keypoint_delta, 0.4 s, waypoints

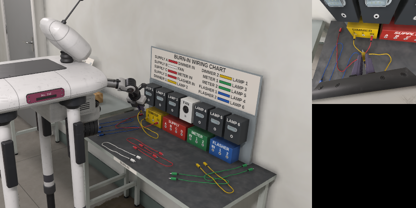R -59 766 1939, 27 82 51, 88 0 -48, 10. Camera 922, 1 35 94, 100 -4 0

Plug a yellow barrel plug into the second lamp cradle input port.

R522480539549500473523500471
